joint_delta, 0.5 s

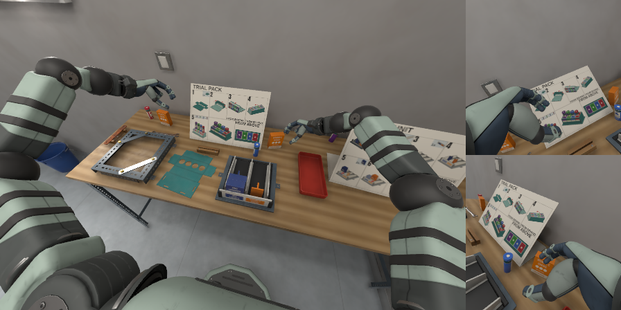R joints 92 26 98 49 55 -17 -67, 674 -103 182, -15 51 -85, 96 28 0, 53, tips 12 6 105, 20 72 105, 5 72 105, -8 34 56. L joints 115 69 92 79 59 -18 -58, 583 365 338, 21 -54 -82, -98 -6 -21, 39, tips 12 -14 105, 20 -65 105, 5 -66 105, -8 -34 55. Torso joints 765. Base. Camera 132 20 635, 64 15 -75, 23 -97 0

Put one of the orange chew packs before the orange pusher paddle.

R499508505514501506503499t500500500i500500500m500500500r500500500 L503504502509502503504499t500500500i500501500m500499500r500500500 B585530503
